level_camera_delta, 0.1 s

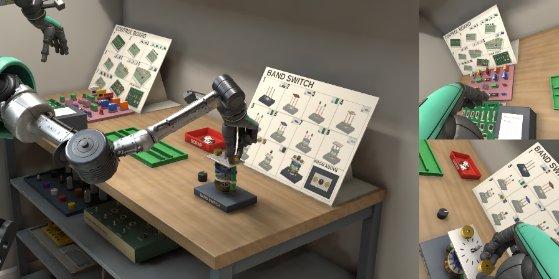R 65 551 1390, 0 100 0, 32 0 95, 17, tips 16 31 125, 24 62 125, 7 63 125, -10 40 66, -21 39 60. L -478 397 1845, 0 100 0, -32 0 -95, 96, tips 15 12 123, 21 -106 124, 4 -106 125, -13 -107 122, -28 -104 102. Base. Camera 1525, 0 34 94, 100 -1 0

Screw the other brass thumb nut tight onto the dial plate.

R499500500499525500484t500513495i499496499m499496497r500500497l500500497 L499500500 B500500500
